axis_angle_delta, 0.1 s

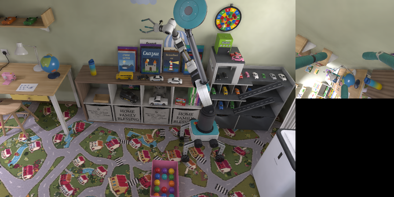R 683 -459 1378, 82 -57 -11, -9 6 -99, 82, tips 0 -47 199, 41 24 200, -41 23 200. Base. Camera 639 1555 2213, 0 -75 -66, -100 0 0

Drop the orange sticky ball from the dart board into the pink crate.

position: 0.1 0.0 -0.1; rotation: -0.93 0.35 -0.14 0.1; gripper: 8.2; thumb: 0.0 0.0 -0.1; index: 0.0 0.0 0.0; middle: -0.1 0.0 0.0
base: -0.8 0.0 0.0
